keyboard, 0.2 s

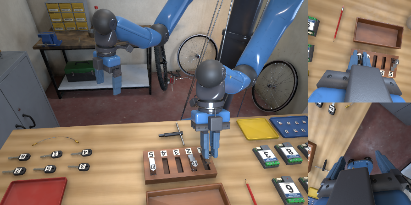R -167 407 587, -8 99 -10, -72 1 69, 94. L 163 455 326, 5 87 -50, -99 0 -11, 16. Camera 557, 1 64 77, 100 -1 0

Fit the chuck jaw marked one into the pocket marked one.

L> d4 f12 x16
